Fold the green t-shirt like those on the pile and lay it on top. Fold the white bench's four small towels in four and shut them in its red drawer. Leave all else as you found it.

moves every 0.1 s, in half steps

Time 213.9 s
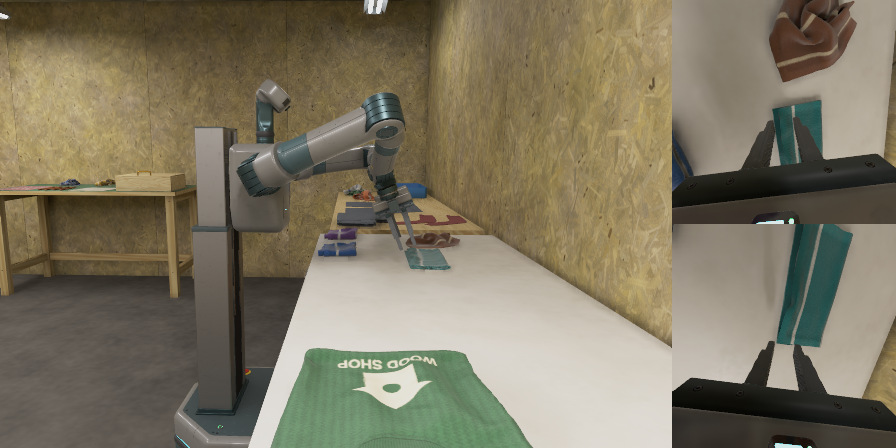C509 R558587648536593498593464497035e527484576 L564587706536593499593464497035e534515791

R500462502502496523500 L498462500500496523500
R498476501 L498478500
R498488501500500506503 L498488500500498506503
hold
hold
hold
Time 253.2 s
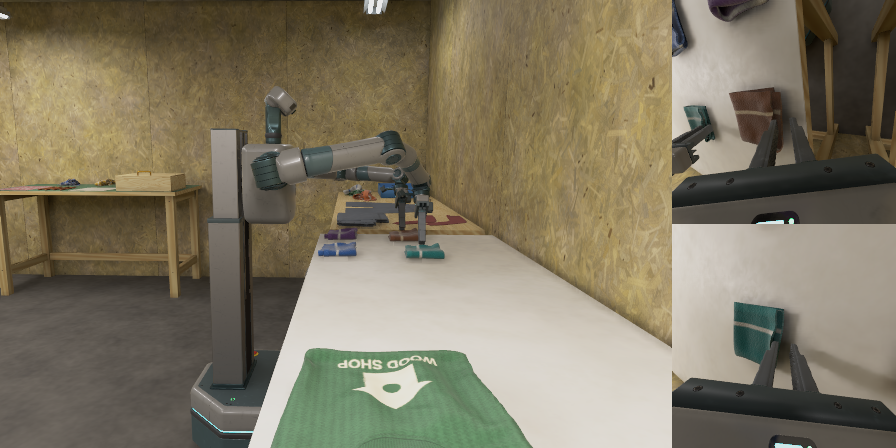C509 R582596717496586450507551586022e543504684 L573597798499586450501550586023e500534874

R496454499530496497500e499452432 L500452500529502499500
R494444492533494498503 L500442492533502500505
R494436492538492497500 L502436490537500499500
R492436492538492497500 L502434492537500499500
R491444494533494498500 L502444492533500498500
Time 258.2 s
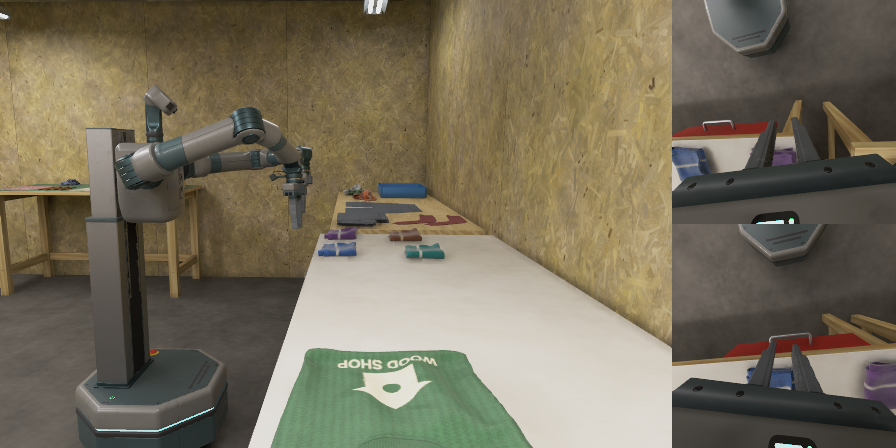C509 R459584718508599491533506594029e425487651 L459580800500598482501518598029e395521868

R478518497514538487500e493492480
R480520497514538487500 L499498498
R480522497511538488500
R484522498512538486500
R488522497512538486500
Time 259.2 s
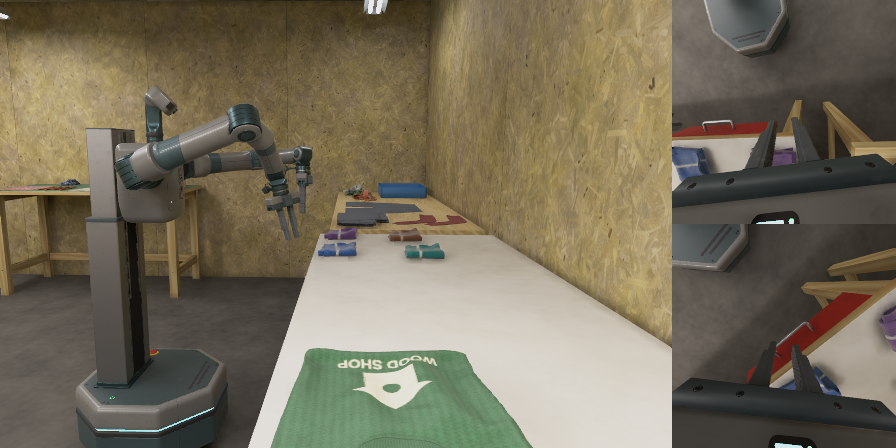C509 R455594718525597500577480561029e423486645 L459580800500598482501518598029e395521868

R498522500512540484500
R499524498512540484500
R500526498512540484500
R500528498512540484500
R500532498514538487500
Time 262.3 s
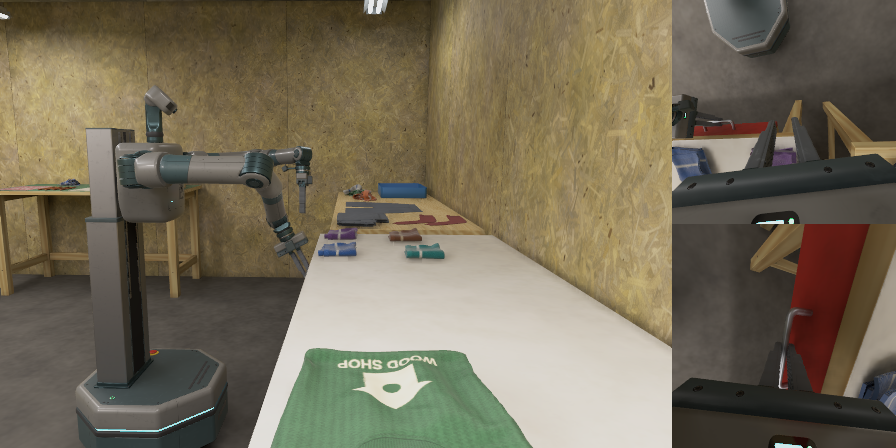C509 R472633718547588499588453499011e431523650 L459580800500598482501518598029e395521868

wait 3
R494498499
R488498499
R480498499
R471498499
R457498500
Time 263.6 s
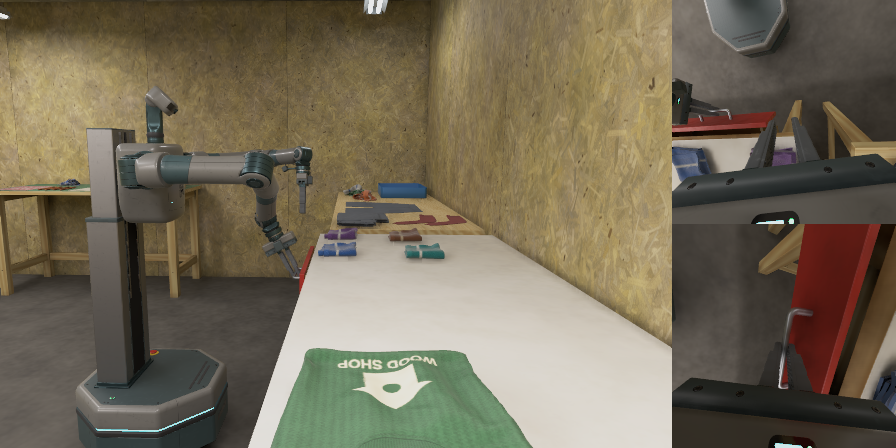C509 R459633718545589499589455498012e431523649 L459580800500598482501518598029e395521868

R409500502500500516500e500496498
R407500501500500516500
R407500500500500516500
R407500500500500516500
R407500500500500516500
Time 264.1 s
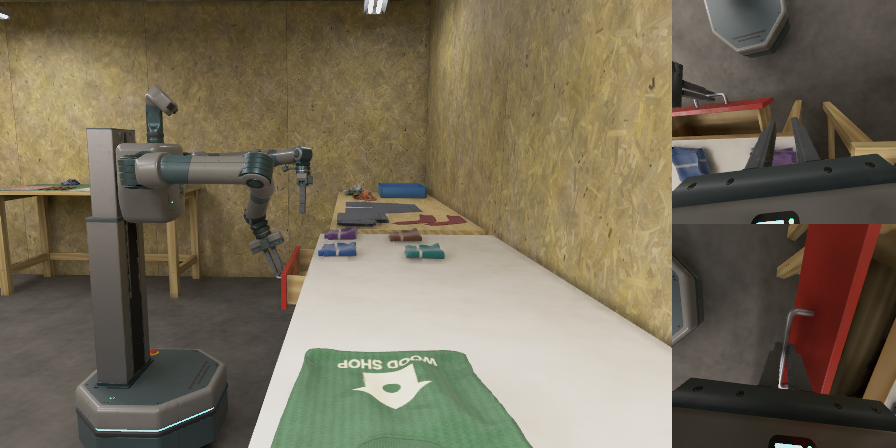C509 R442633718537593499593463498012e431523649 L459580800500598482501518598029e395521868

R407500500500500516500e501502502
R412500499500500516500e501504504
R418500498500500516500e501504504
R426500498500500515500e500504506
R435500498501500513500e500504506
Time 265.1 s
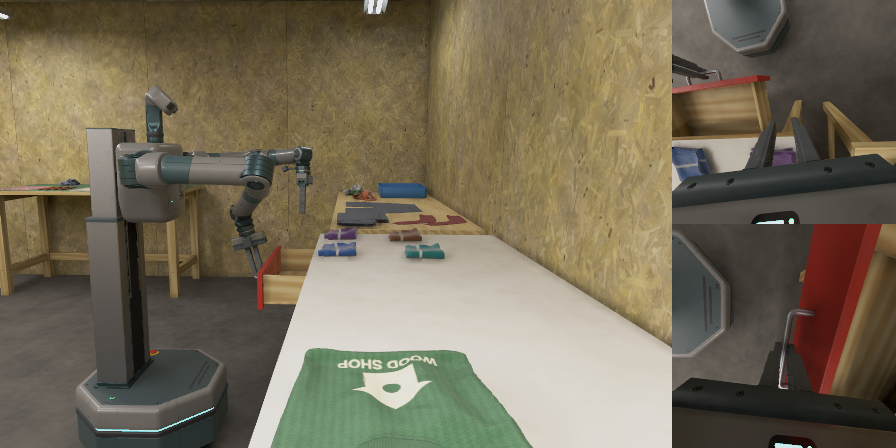C509 R422633719526597499597474498012e432525651 L459580800500598482501518598029e395521868

hold
R481502495
R474502496
R474502496500500506500
hold
hold
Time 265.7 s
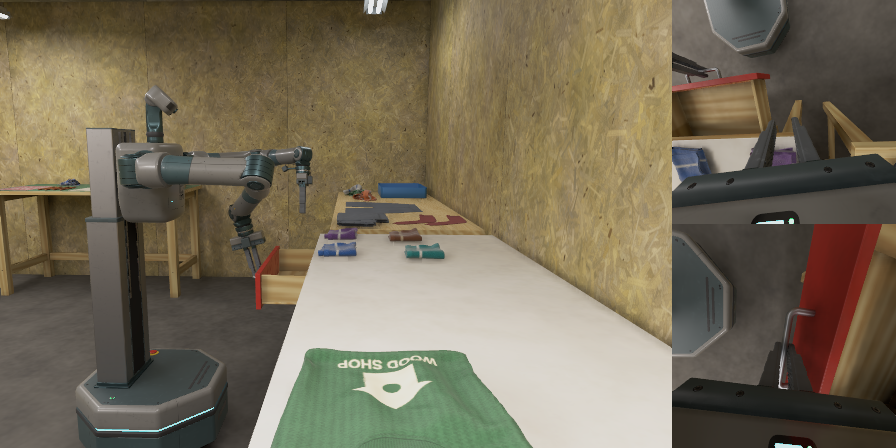C509 R421633719525597500597475498012e432525651 L459580800500598482501518598029e395521868

hold
R476502496
R463502499500500508500
R449502500500500510500
R440502500499500512500
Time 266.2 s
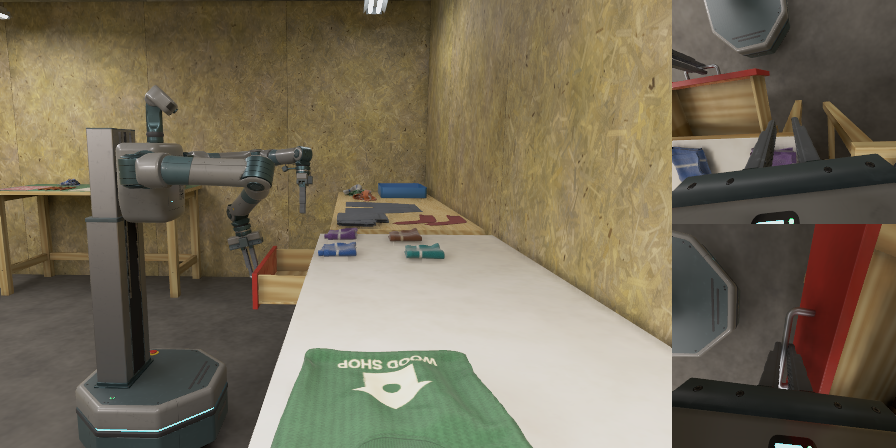C509 R417633719523597500597477498012e432526652 L459580800500598482501518598029e395521868

R436502500499500512500
R438502499499500512500e501510511
R444502500500500510500e502510507
R451502498500500510500e501508504
R463502499e501506502
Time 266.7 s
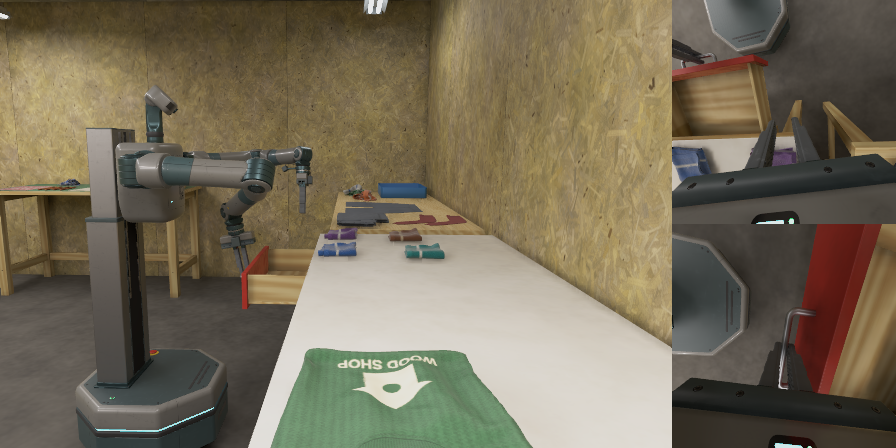C509 R408633719518598499598482498012e432528654 L459580800500598482501518598029e395521868

R476502498500500506500e500502498
R482502498
hold
hold
hold
R476502498500500506500
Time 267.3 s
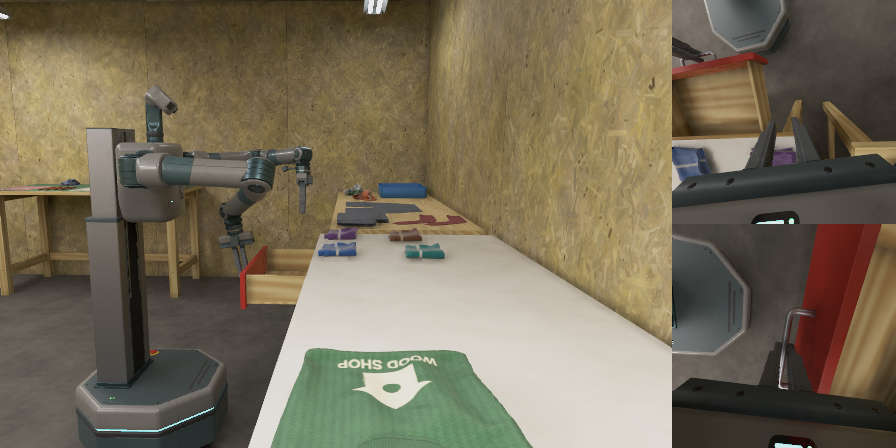C509 R407633719517598499598483498012e432528654 L459580800500598482501518598029e395521868

R468502498
hold
R476502498500500506500
hold
hold
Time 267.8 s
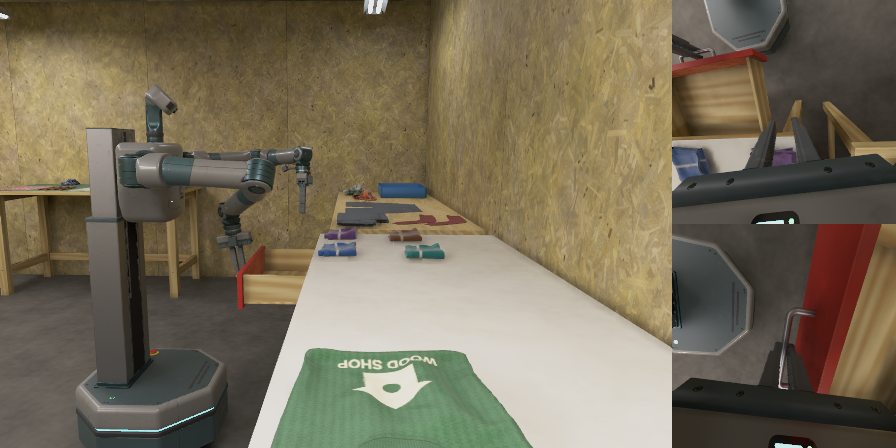C509 R404633719516599499599484498012e432528655 L459580800500598482501518598029e395521868

hold
R478502499500500506500
R469502499
R468502498
R474502498500500506500
hold
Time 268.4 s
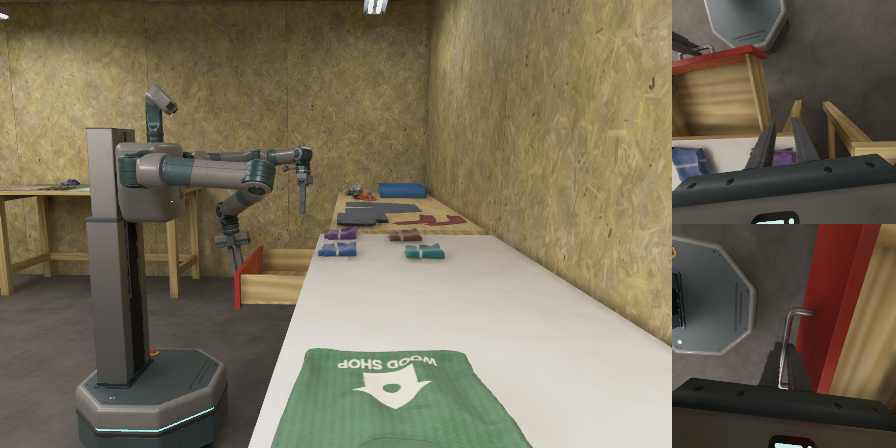C509 R402633719515599499599485498012e432529655 L459580800500598482501518598029e395521868

hold
hold
R478502499
R469502499500500506500
R468502498
hold
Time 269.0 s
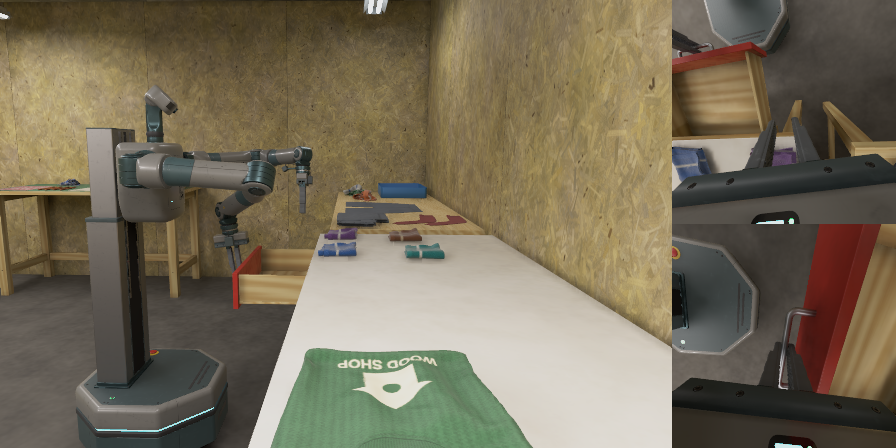C509 R400633719514599500599486498012e432530656 L459580800500598482501518598029e395521868

hold
hold
hold
R476502498500500506500
R468502498500500508500
hold
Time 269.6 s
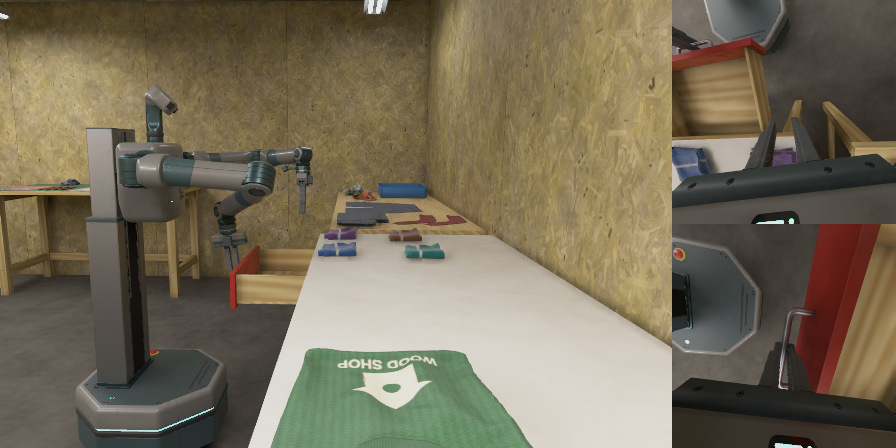C509 R397633720512599500599488498012e432531656 L459580800500598482501518598029e395521868

hold
R484502498
hold
hold
R476502498500500506500e500504500
R469502499e500502506
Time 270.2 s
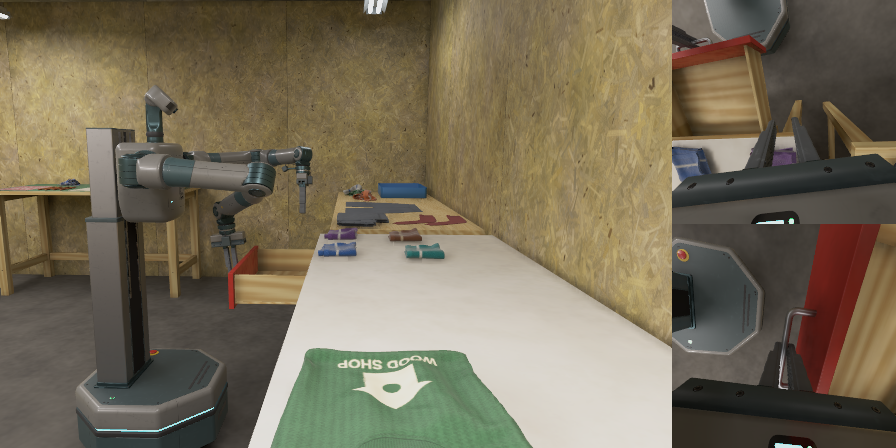C509 R396633720511599500599489498012e432531656 L459580800500598482501518598029e395521868

R469502499500500506500e500502506
Re500504500
hold
hold
R490502498
R499502498499500504514
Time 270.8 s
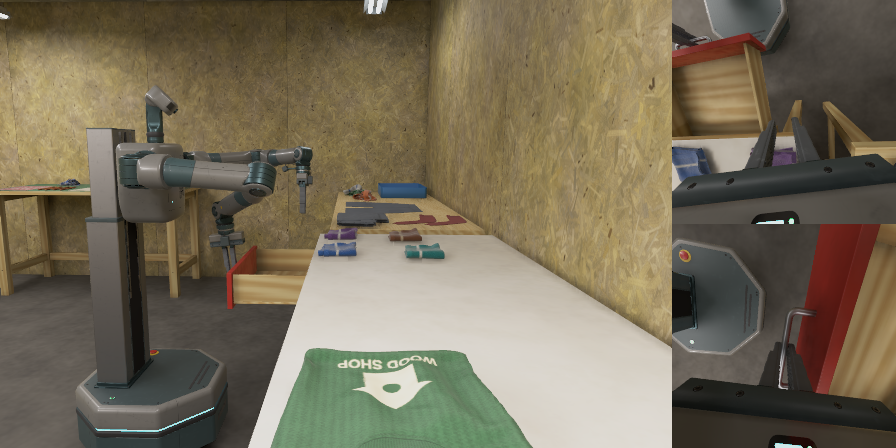C509 R395633720511599500599489498012e432531657 L459580800500598482501518598029e395521868

R500502498500500502500
hold
hold
hold
hold
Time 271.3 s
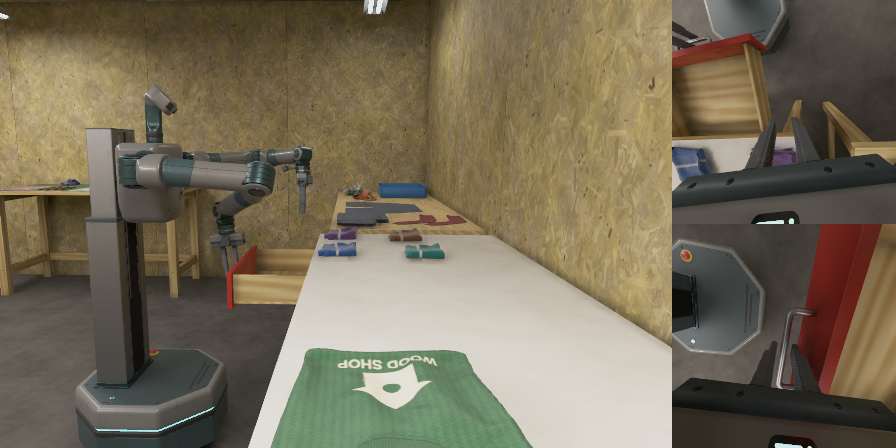C509 R395633720510600499599490498026e432531657 L459580800500598482501518598029e395521868

hold
hold
R494474499
R492446498500500500503
R494410499500496500500e500422492
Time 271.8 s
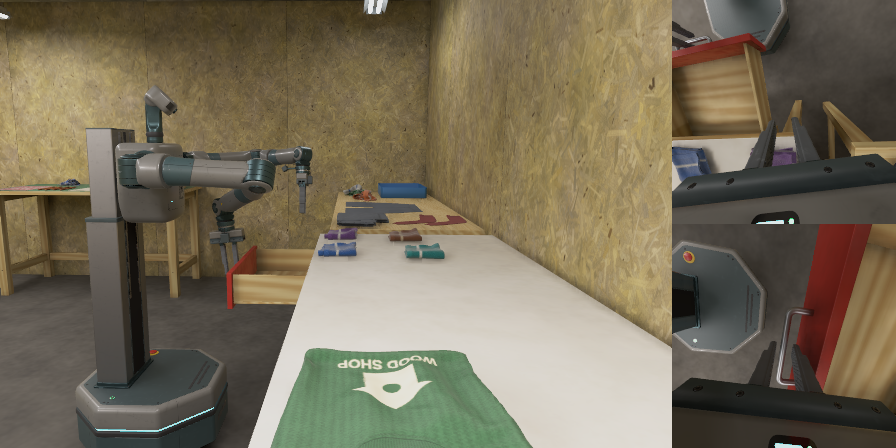C509 R394628720510600499600490498029e432528657 L459580800500598482501518598029e395521868

R503388497500490502506e494394482
R519376490499478504500e484374463
R533380485499468506504e475374444
R544398480499462506500e470392431
R549418477499460504503
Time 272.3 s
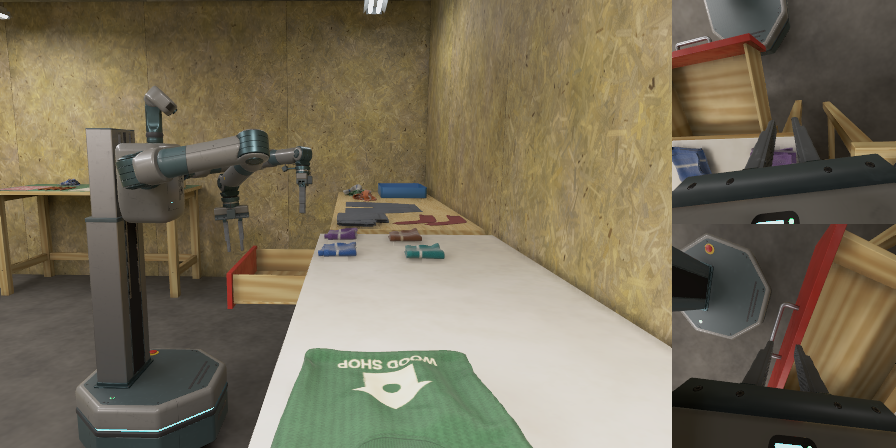C509 R399606718508600500599493515039e429504649 L459580800500598482501518598029e395521868

R556434473501458504500
R563442470501458502503 L500498498500500500503
R570448466501456502500 L509500490502500500500
R575452463501456502503 L519502480506500500500
R580458462503456503500e470490431 L534504469508500500500
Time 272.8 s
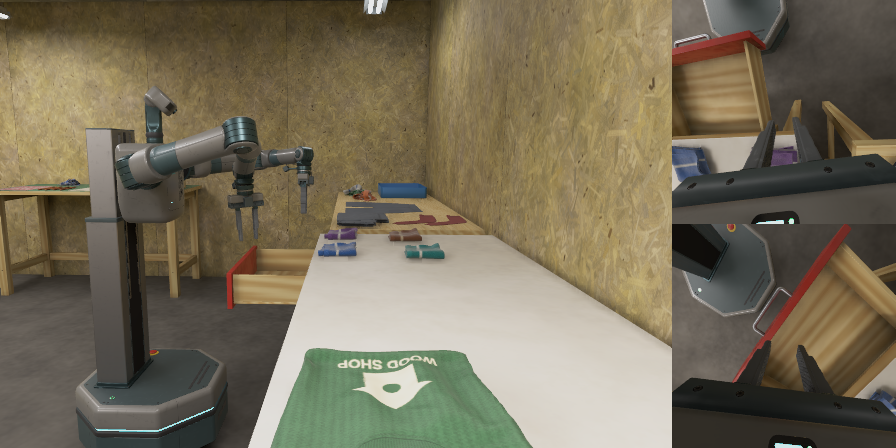C509 R415593711504600503588495547048e422495632 L461580799500599484501516599032e397521866

R584462461503456503500e473496435 L545504462511500499504
R590468461504454501500e477506445 L551504459511500499500
R592472461502454500500e481512452 L552506457513500499500
R595480460502454500500e487518462 L552506457513500499500
R596484462502456500503e491520469 L552504457513500499504
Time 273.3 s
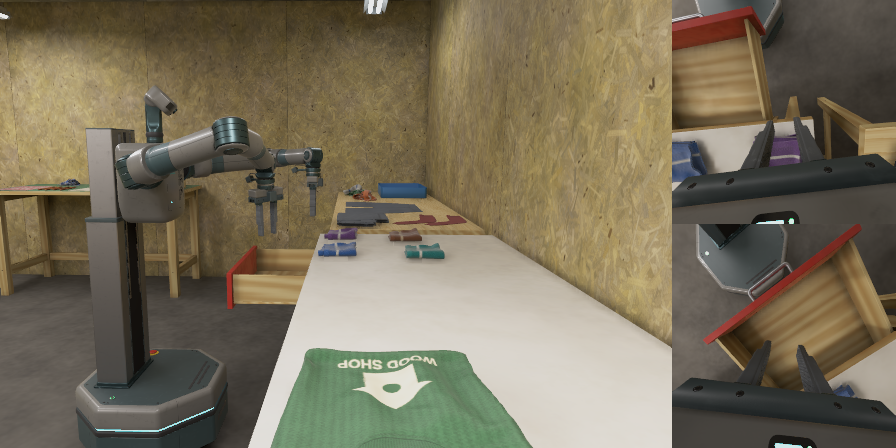C509 R435587703501600506568495573048e418496620 L473582790500600492501508600040e409520854

R598490463502458499500e497526479 L554504458513500499500
R599494465502458499500e502526490 L554504458513500499500
R603498466503458497500 L554506458513500497500
R609498468503458497500 L554504458511500497504
R615498469505460495500 L554504458511500497500
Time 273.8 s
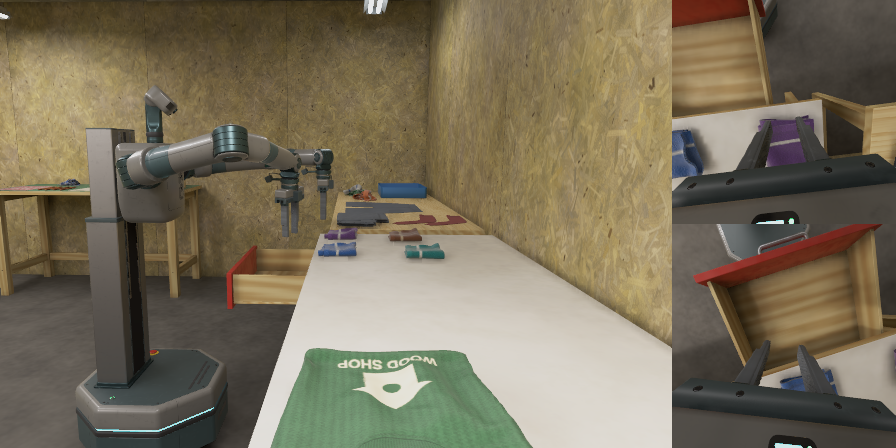C509 R457586697499600508543493590051e418501617 L485583782500600501501499600044e420518839

R619500468503460495500 L552504457511500499503
R623498469504460493500 L552506457513500499500
R628500468504460493500e525532539 L552506457513500499500
R631498469506462493500e529532550 L554506458513502499500
R631498471506464493500 L551506459511502497503
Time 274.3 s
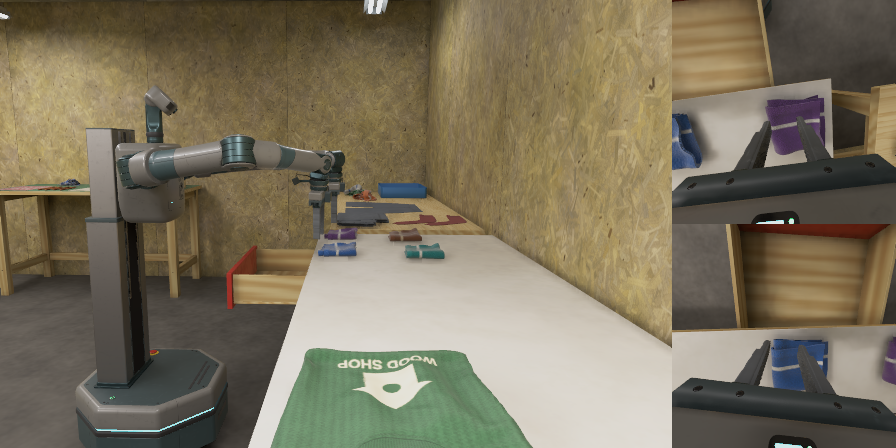C509 R485586690499599512516488598051e422508623 L497585773500600510502490600050e428518820

R611498476504470493500 L544504466509500498500
R585500482502476492500 L531502475507500498500
R550498490501486494500 L516500485
hold
L498498500502500499500
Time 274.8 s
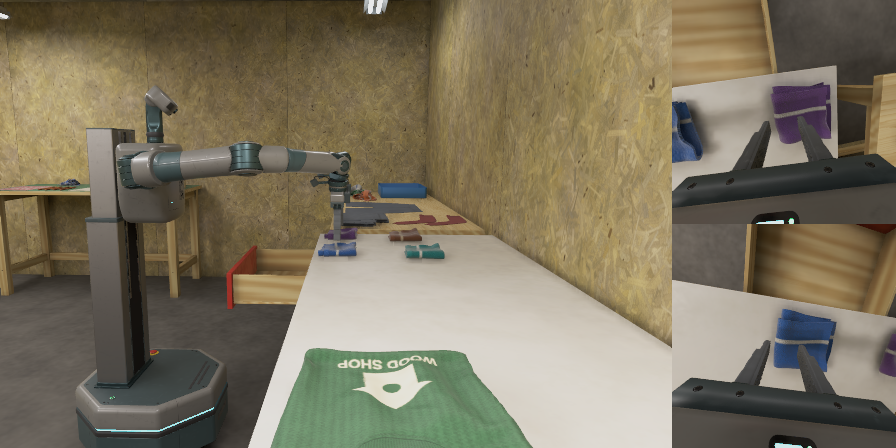C509 R499586687500599514502486599051e426513632 L502586769500599514502486599050e431518808

hold
hold
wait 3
R500496502 L500498502
hold
L500498502
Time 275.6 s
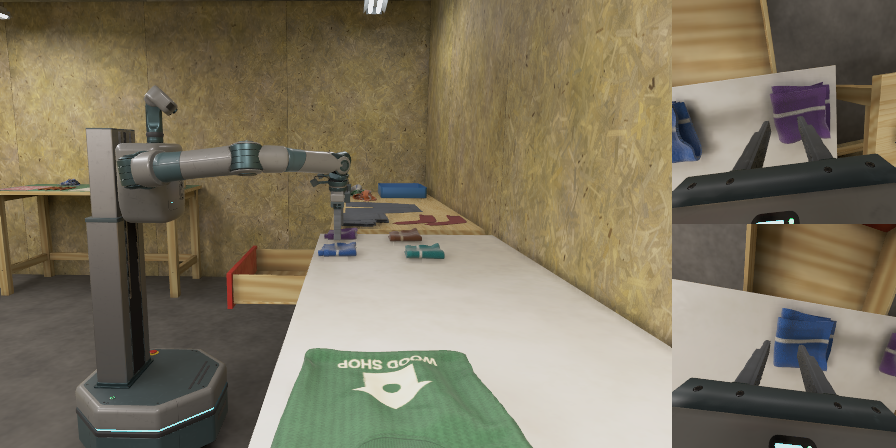C509 R499586688500599514502486599051e427513632 L502586769501599514502486599050e431518808

hold
hold
R497508503 L498506501
R500518506500498500497 L500518502500500500497
R502532507 L501532502
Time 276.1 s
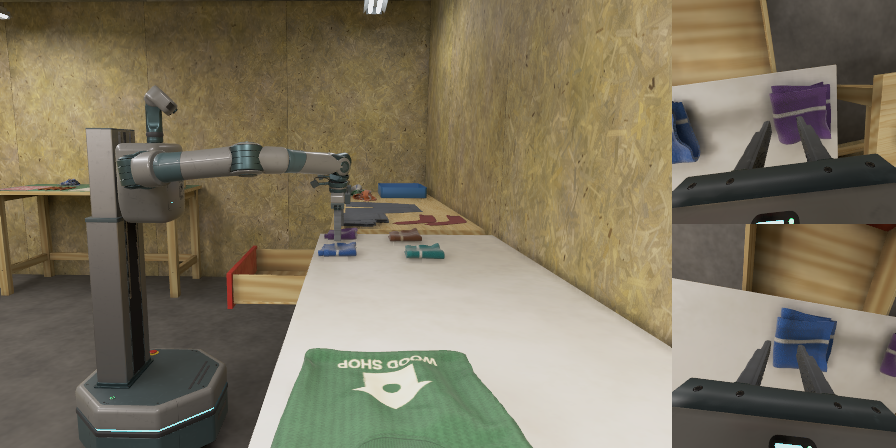C509 R499588688500599514502486599048e427514633 L503588769500599514502486599047e431519808

R504540507 L503542503e504520484
R502546507 L503546503e503526486
R501546504 L501546502e503528488
R499546504 L500548502e502532490
R497546503 L498548501
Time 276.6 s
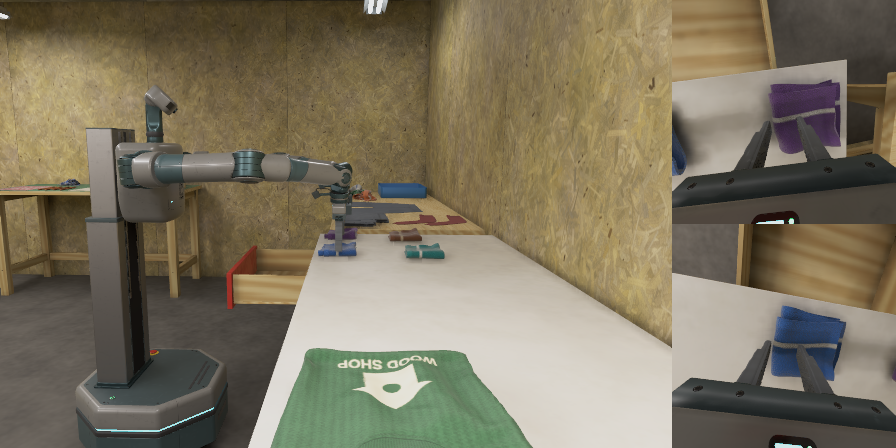C509 R500598689500599514501486599048e428519635 L503598770500599514502486599047e432524807

R498538501 L498540501
R496530501 L498528501
R498516500 L498516501
hold
hold
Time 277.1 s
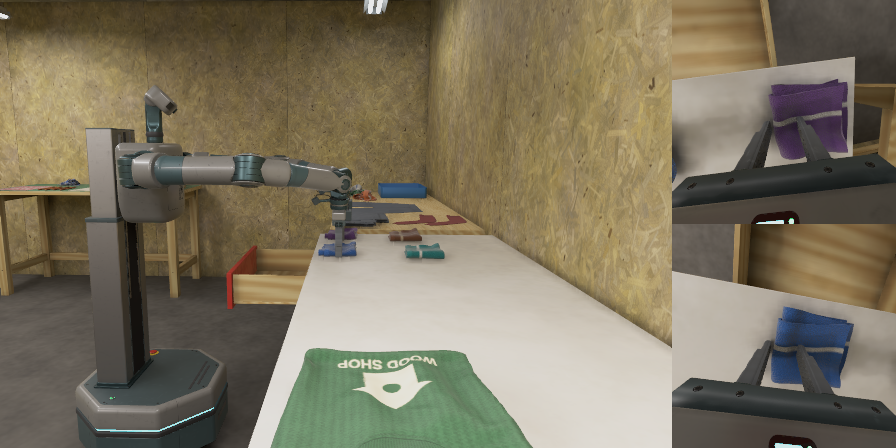C509 R500602689500599515501485599048e428522635 L504602770501599515502485599047e432527807

hold
hold
hold
hold
hold
hold
hold
R498502501
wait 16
R498502501500500500492 L498502501500500500493
R497502505506500500500 L497502503506500500500
R496502507513500499490 L496500507512500501491
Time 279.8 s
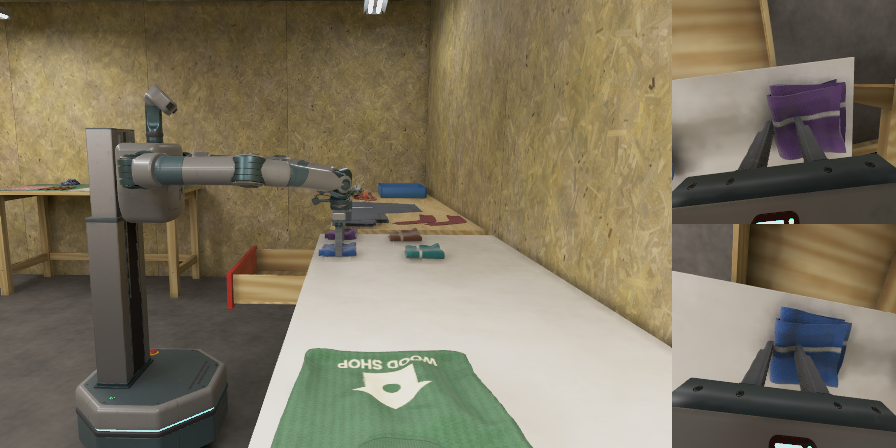C509 R500603690500599516501484599040e428523635 L504603770501599516501484599040e432527806

R496502509516500500490 L496500509516500500500
R496502509519500499490 L498502510519500499490
R497502514521500499490 L497502514521500499490
R497502514521500499491 L497502514521500499490
R499500514520500501500 L499500514520500501490
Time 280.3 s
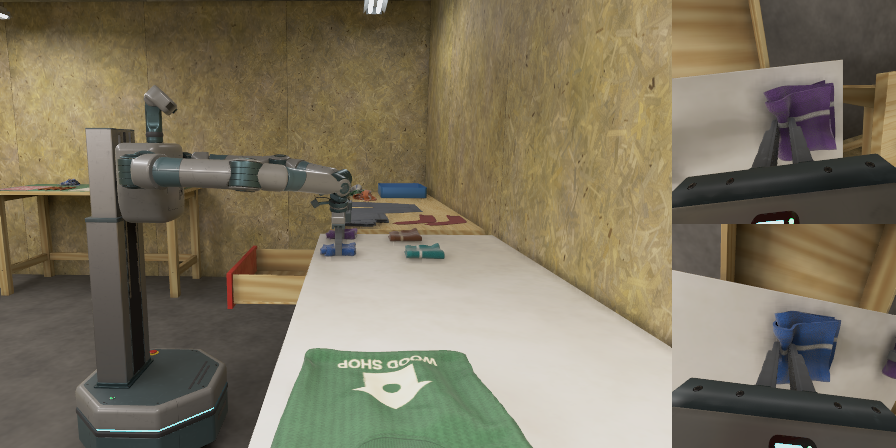C509 R500602692501596529501471596016e426526629 L504602772501596529502471596018e433526801

R497502514518500500492 L499502514518500500491
R497500512515500500500 L499502514515500500500
R498502510511500499500 L497502514513500499500
R498502510508500500500
hold
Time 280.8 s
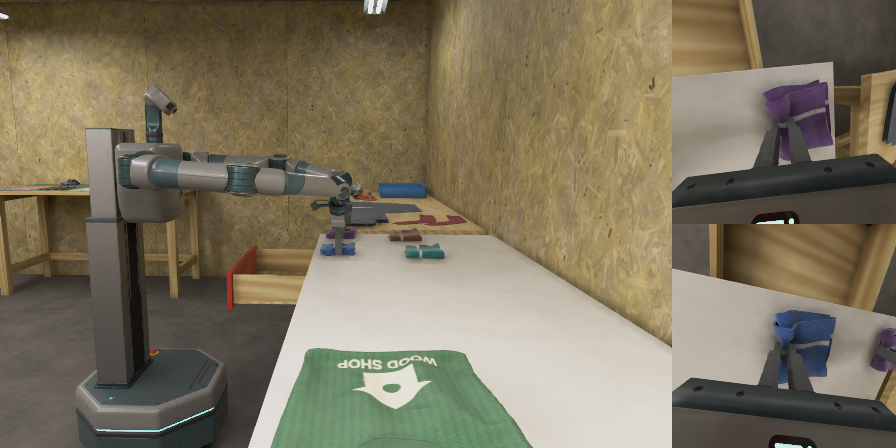C509 R500602693501592538501462592013e425529627 L504602773501592539502461592015e433526796

R497502505502500500504
R497502503500500500490
hold
R497502503500500500494
R497502503500500500494
R497502503500500500494
hold
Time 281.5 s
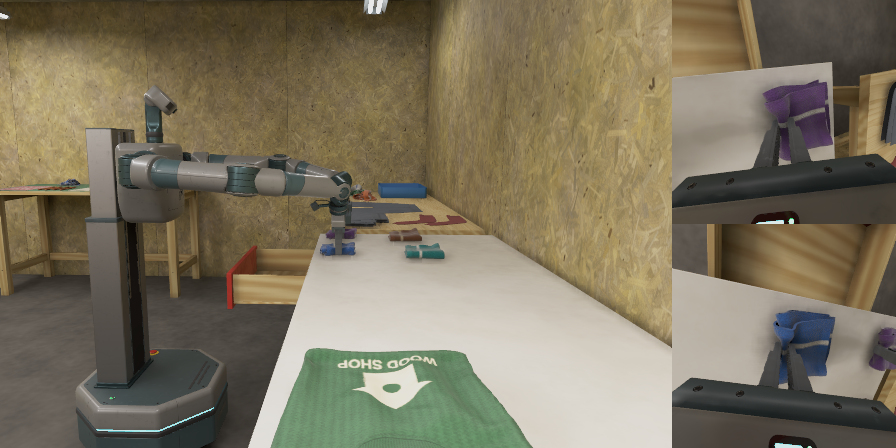C509 R500602694501592539501461592012e425529626 L504602774501592539502461592015e433526796

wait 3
R497490503 L499490506498500500500
R497474505498500501500 L498472508496500501500
R498454510494500500500 L497452512494498500500
R497438514490500500500 L496434516489498501500e497462522
R498428516485500500500 L497424520485500500500
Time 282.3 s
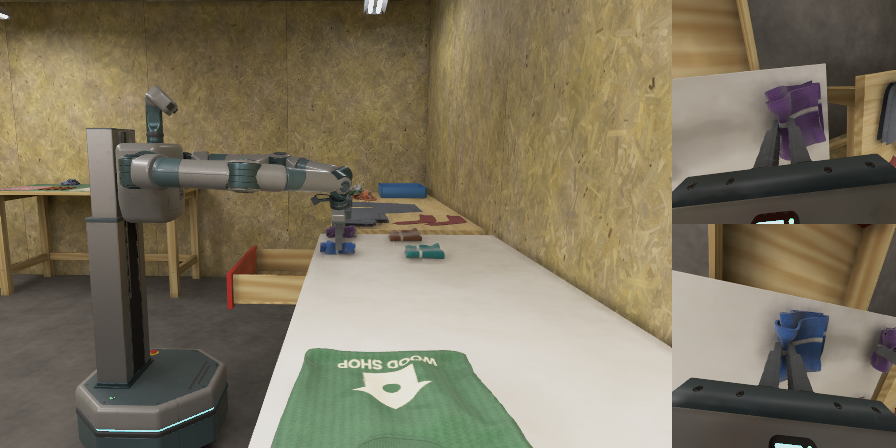C509 R500596695501593536501464593011e426525628 L504596775501593536501464593015e433523800

R498426518484500500500 L496420524482500500500
R497428520481500501500e514442553 L495424519479500501500
R495430521481500501500 L490428514477500500500
R485432519480500499500 L474430504478500499500
R470434519478500497500 L458434496479500495500
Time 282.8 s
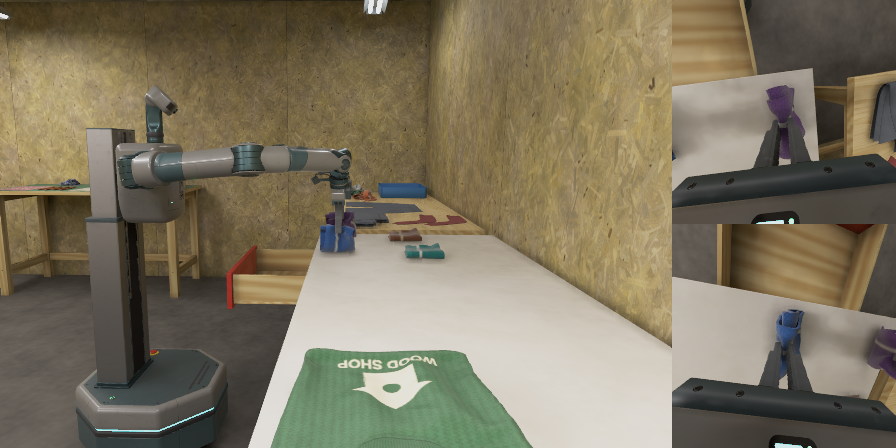C509 R500581699500597524501476597011e427513636 L502580778501598522502478598014e430514811

R456444518479502495500 L445446490483500494500
R446456519483502494500 L437464486487500495500e478482563
R440472516489500495500 L435480478490500498500
R436484515493500496500 L435488471494500499500
R432490516495500497500 L431494464494500499500
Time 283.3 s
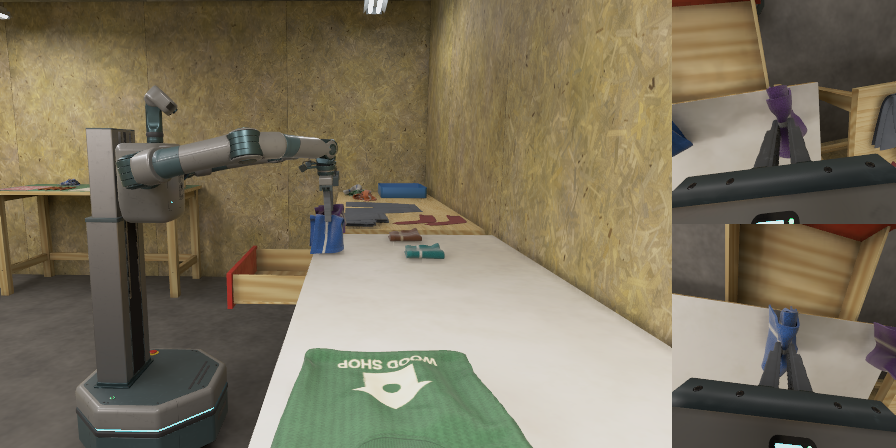C509 R489573703505599513501487599011e425503633 L490573775506599513501487599014e425510825

R428492517 L427494461
R425494518496500499500 L427494461497500497500
R426496516496500499500e489480485 L427496463
R428498517496500499500 L428500466496500499500
R430502516497500497500 L429504470496500499500
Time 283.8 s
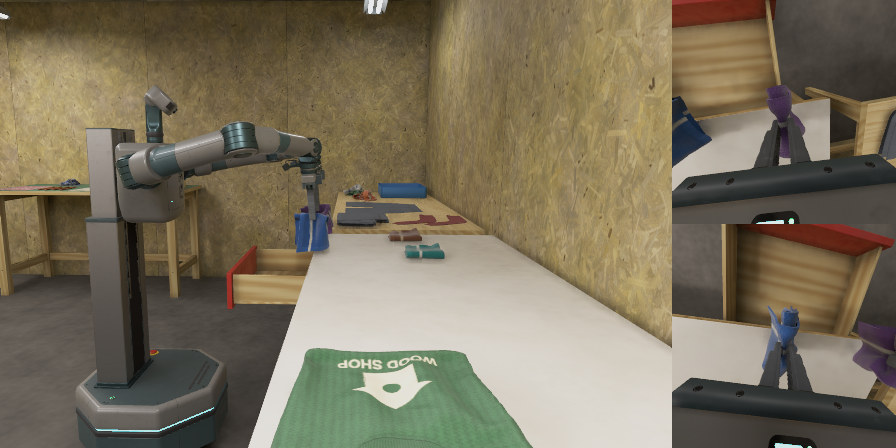C509 R474572706507599511502489599011e422498628 L476572767508599511501489599014e423509830

R430512516 L431512472
R432518516496500499500 L430518474496500499500e495506513
R435526515496500499500 L430526474
R436530515 L434530477
R448526512 L443528482498500500500
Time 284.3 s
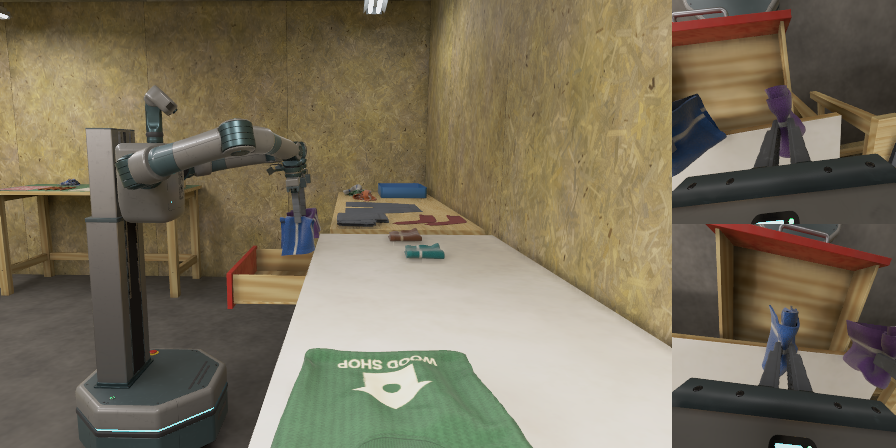C509 R460577710509599509502491600011e421497626 L462577761509599510501490600014e422511833

R459522508 L456522487
R476512504 L473512491
L486504497
hold
R496500499
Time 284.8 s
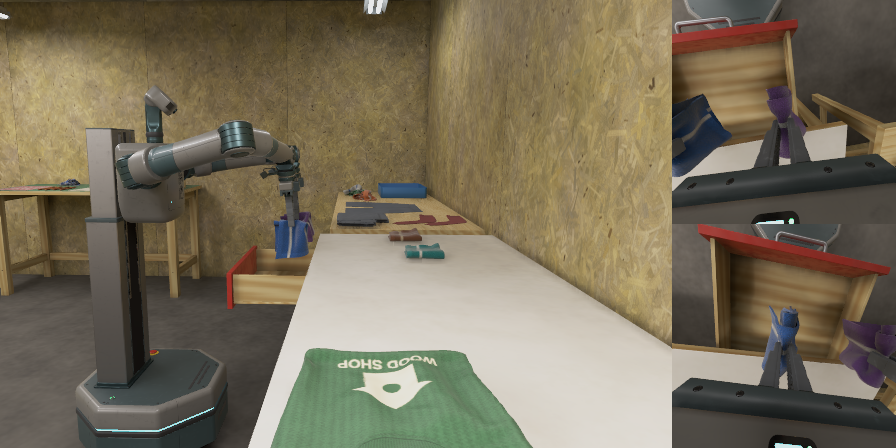C509 R455580711509599509502491600011e421498626 L456580759509599509501491600014e422512833

hold
hold
R498498500
hold
hold
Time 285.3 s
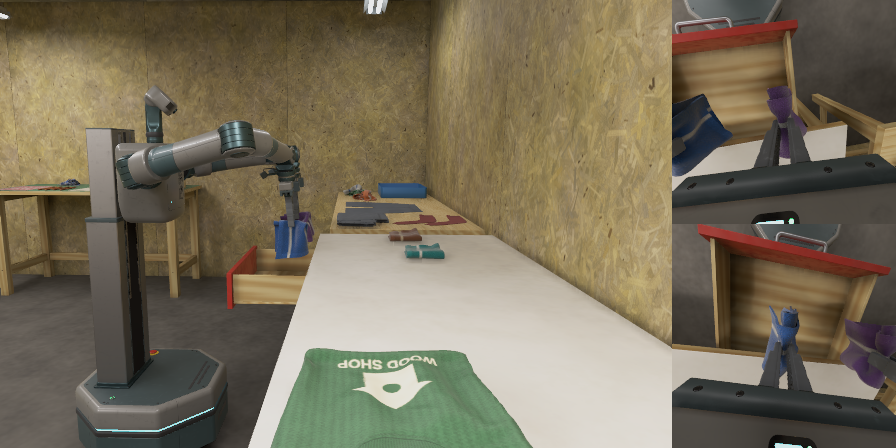C509 R455580711508599509502491600011e421498626 L456580759509599509501491600014e422512833

hold
hold
hold
hold
hold
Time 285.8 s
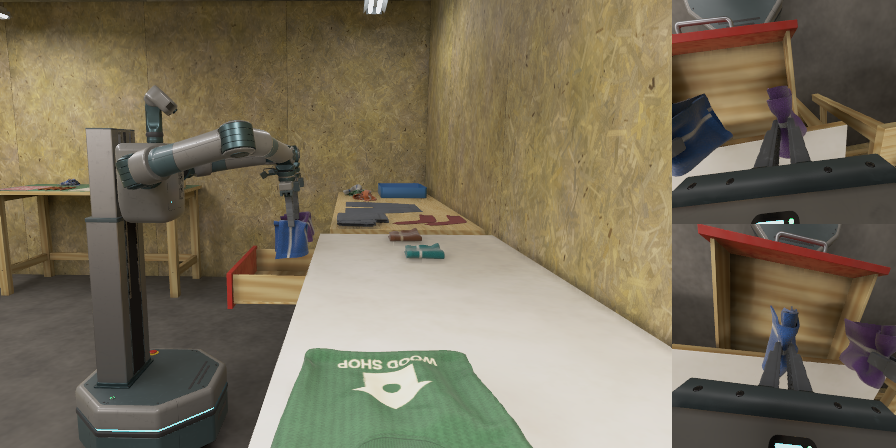C509 R455580711508599509502491600011e421498626 L456580759509599509501491600014e422512833

hold
hold
hold
hold
hold
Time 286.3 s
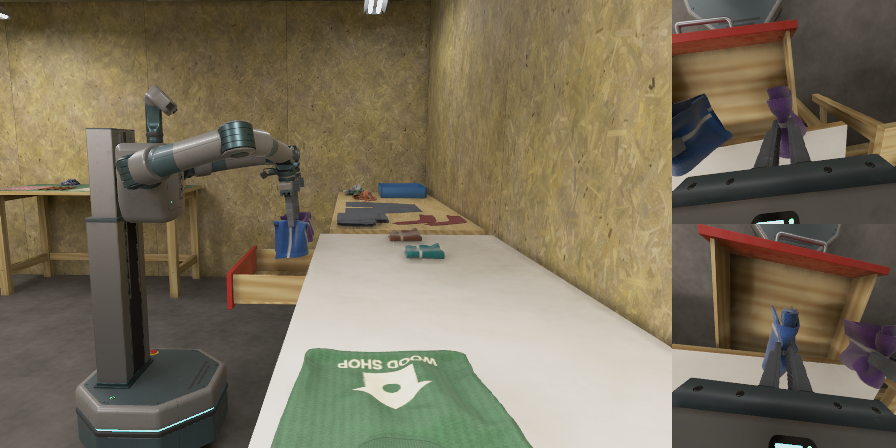C509 R455580711508599509502491600011e421498626 L456580759509599509501491600014e422512833

hold
hold
hold
R502508499 L502508499
R506520500e506510508 L506522500
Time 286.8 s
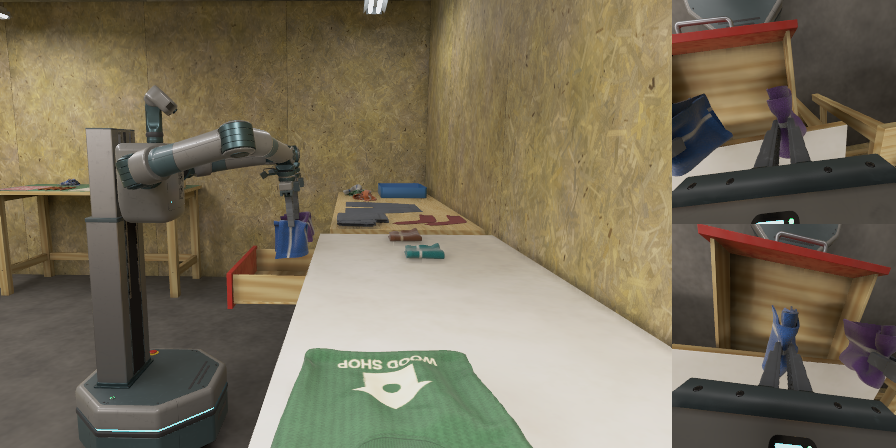C509 R455580711509599509502491600011e421498626 L456580759509599509501491600014e422512833

R510536500e509520506 L510536500
R512546501e512526511 L512546501
R512552501500498498500e511536505 L512552501
R512554503e511538505 L512554501502500499500
R509556504504500499500e510540502 L510554502504500499500
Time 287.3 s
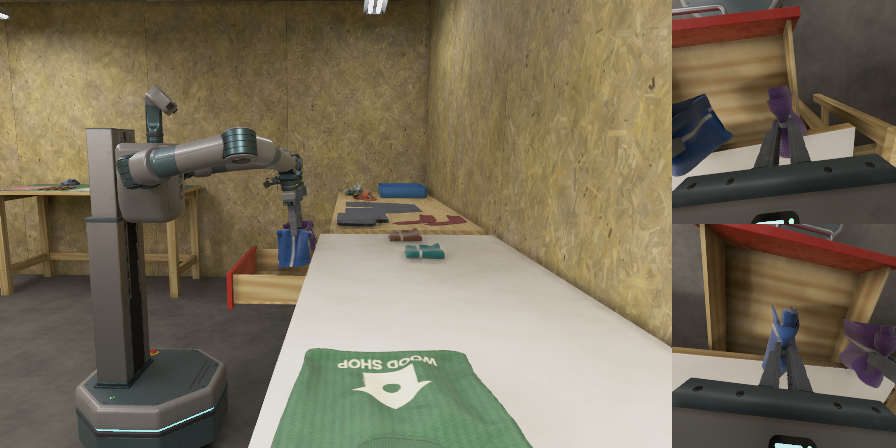C509 R458590711509599510501490600011e423504627 L459590760509599509501490600014e423518832

R509556504507500498500 L509554504507498498500
R507554506511500499500 L506554508511498499500
R507554506513500499500 L504556507513498499500
R503556505515500500500 L505554505517500498500
R503556503517498498500 L501556502519500499500
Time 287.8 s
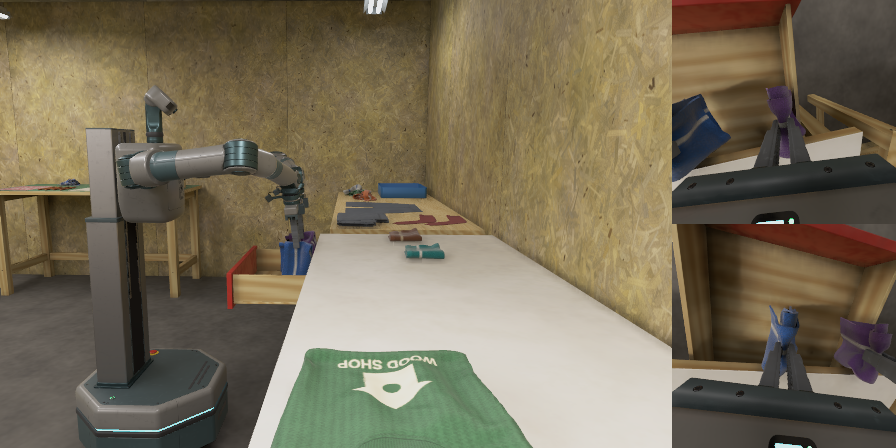C509 R460602712509598517501483599011e424513624 L461602761509598517501483598014e425524828

R500554498519498499500 L502554499519500499500
R502550492519498499500 L500550492517498498500e520520443
R501542478515500498500e482544458 L501544478513498499500e518520443
R503538464511500499500e478534455 L503536464
R503530453e479524460 L503532453504500499500
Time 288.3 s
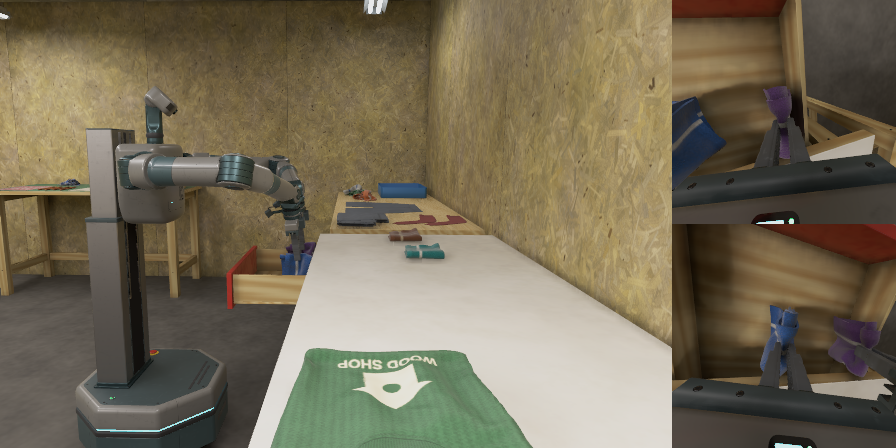C509 R461612709509596528500472596011e421523617 L462612758509596528500472596014e429528818

R504534451e484524467 L503534453
R503534453 L503534453
R503534455502500500500 L505534456
R502534457 L504534458
R504536460 L504536458498500500500
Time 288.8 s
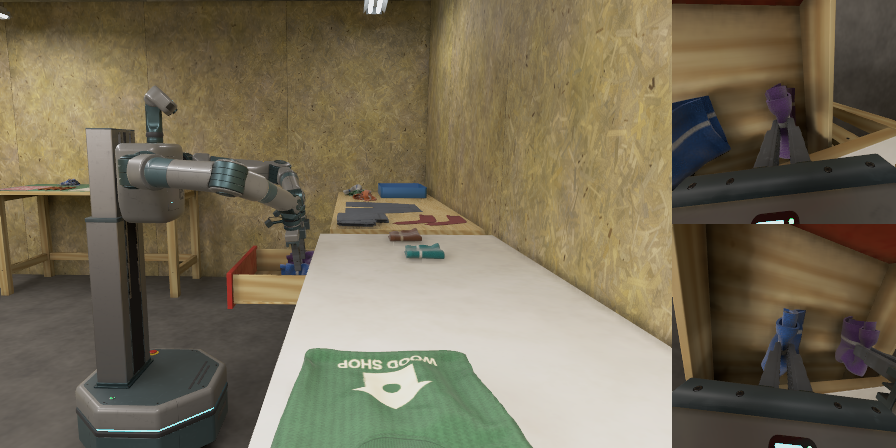C509 R462620699509595529500471596011e417527610 L463620748509595529500471596014e431534807

R503540462498500500500 L502538459496500499500
R503542464496500499500 L503540462494500499500
R501542463492500498500 L501542463492500500500
R499542465490500500500 L499544465490500500500
R496544466487500501500 L498544467488500499500
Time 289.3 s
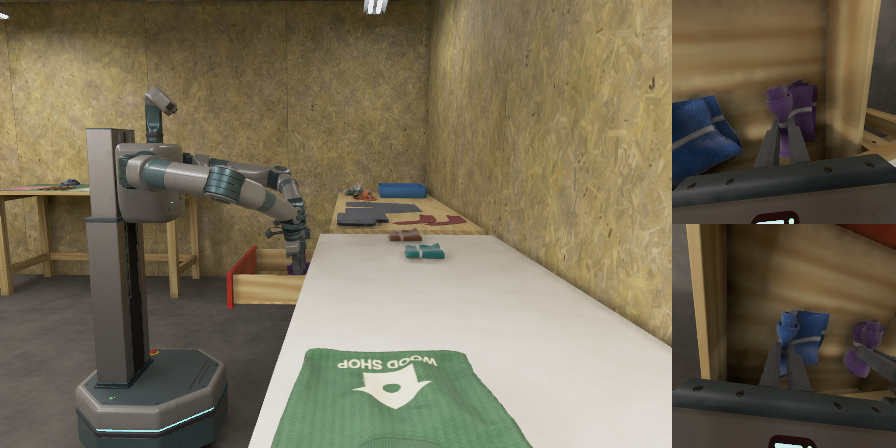C509 R463629691509596525500475597011e415532607 L464629740509597525500475597014e432541801

R498544468485500500500 L498544468485502500500
R498536475485502500500 L498538475485502500500e497524495
R499528481488502499500 L496528483487500501500e495522503
R499516489490500500500 L497516489e498510500
L497508495494500499500e497512503
